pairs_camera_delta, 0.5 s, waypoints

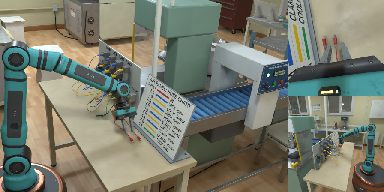R -81 187 1725, 21 98 2, -85 19 -49, 30. Camera 984, 5 -90 -44

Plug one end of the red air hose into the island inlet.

position x=+10 y=+41 z=+3 rotation rx=+0.0 ry=+0.4 rz=+0.2
